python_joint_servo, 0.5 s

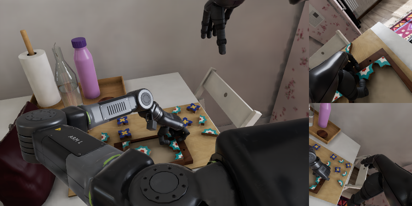R joints 130 14 -77 97 -93 102 -98, 437 22 409, 0 0 -100, 100 0 0, 96, tips 15 -12 123, 21 106 124, 4 106 125, -13 107 122, -28 104 102. L joints 89 45 -99 95 112 -48 -49, 477 122 29, -2 -1 -100, -6 100 -1, 16, tips 18 -25 107, 17 -69 108, 7 -44 73, -10 -40 64, -21 -39 58. Torso joints 205. Base. Camera -105 247 621, 82 -9 -57, -15 -99 -6
right.servo_j([2.266, 0.246, -1.348, 1.690, -1.629, 1.783, -1.714])
right.gripper.move(0.096)
right.move_thumb(0.015, -0.012, 0.123)
right.move_index(0.021, 0.106, 0.124)
right.move_middle(0.004, 0.106, 0.125)
right.move_ring(-0.013, 0.107, 0.122)
right.move_little(-0.028, 0.104, 0.102)
left.servo_j([1.552, 0.792, -1.729, 1.659, 1.949, -0.837, -0.861])
left.gripper.move(0.016)
left.move_thumb(0.018, -0.025, 0.107)
left.move_index(0.017, -0.069, 0.108)
left.move_middle(0.007, -0.044, 0.073)
left.move_ring(-0.010, -0.040, 0.064)
left.move_little(-0.021, -0.039, 0.058)
torso.move(0.205)
base.move(0.000, 0.000, 0.000)

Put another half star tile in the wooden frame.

right.servo_j([2.260, 0.247, -1.351, 1.693, -1.631, 1.779, -1.712])
left.servo_j([1.557, 0.688, -1.681, 1.396, 2.045, -0.937, -0.989])
left.move_thumb(0.017, -0.025, 0.107)
left.move_ring(-0.010, -0.040, 0.066)
left.move_little(-0.021, -0.039, 0.059)
torso.move(0.207)
